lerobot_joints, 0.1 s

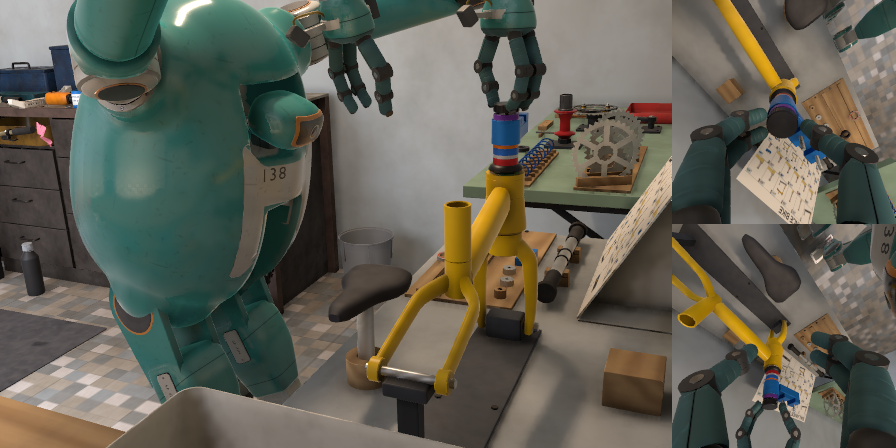R joints 121 64 -71 132 110 -76 -48, 321 -52 392, 16 22 -96, -81 58 0, 58, tips 0 -38 145, 12 37 147, -12 37 147. L joints 108 49 -65 93 -77 102 -146, 469 85 380, 0 -1 -100, -82 58 0, 36, tips 0 27 145, 12 -26 147, -12 -26 146. Torso joints 464. Base. Camera 743 -920 522, -47 83 -30, 88 47 -6
{"right_j1.pos": 120.8, "right_j2.pos": 64.1, "right_j3.pos": -70.9, "right_j4.pos": 132.0, "right_j5.pos": 109.9, "right_j6.pos": -76.0, "right_j7.pos": -47.8, "right_grip.pos": 46, "right_thumb_x.pos": 0.0, "right_thumb_y.pos": -38.0, "right_thumb_z.pos": 145.4, "right_index_x.pos": 11.5, "right_index_y.pos": 37.4, "right_index_z.pos": 146.9, "right_middle_x.pos": -11.5, "right_middle_y.pos": 37.1, "right_middle_z.pos": 146.7, "left_j1.pos": 107.7, "left_j2.pos": 49.4, "left_j3.pos": -64.8, "left_j4.pos": 92.9, "left_j5.pos": -76.7, "left_j6.pos": 101.5, "left_j7.pos": -145.7, "left_grip.pos": 29, "left_thumb_x.pos": 0.0, "left_thumb_y.pos": 27.0, "left_thumb_z.pos": 145.4, "left_index_x.pos": 11.5, "left_index_y.pos": -26.5, "left_index_z.pos": 146.8, "left_middle_x.pos": -11.5, "left_middle_y.pos": -25.7, "left_middle_z.pos": 146.4, "t1.pos": 463.7, "forward.pos": 0.0, "left.pos": 0.0, "turn_left.pos": 0.0}

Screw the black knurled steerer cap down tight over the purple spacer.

{"right_j1.pos": 121.3, "right_j2.pos": 64.2, "right_j3.pos": -70.7, "right_j4.pos": 132.0, "right_j5.pos": 110.1, "right_j6.pos": -76.2, "right_j7.pos": -47.7, "right_grip.pos": 46, "right_thumb_x.pos": 0.0, "right_thumb_y.pos": -37.4, "right_thumb_z.pos": 145.4, "right_index_x.pos": 11.5, "right_index_y.pos": 37.4, "right_index_z.pos": 147.0, "right_middle_x.pos": -11.5, "right_middle_y.pos": 37.5, "right_middle_z.pos": 146.8, "left_j1.pos": 110.5, "left_j2.pos": 49.9, "left_j3.pos": -67.6, "left_j4.pos": 92.3, "left_j5.pos": -74.6, "left_j6.pos": 100.4, "left_j7.pos": -123.5, "left_grip.pos": 30, "left_thumb_x.pos": 0.0, "left_thumb_y.pos": 28.0, "left_thumb_z.pos": 145.4, "left_index_x.pos": 11.5, "left_index_y.pos": -26.2, "left_index_z.pos": 146.7, "left_middle_x.pos": -11.5, "left_middle_y.pos": -26.0, "left_middle_z.pos": 146.3, "t1.pos": 462.3, "forward.pos": 0.0, "left.pos": 0.2, "turn_left.pos": 0.0}
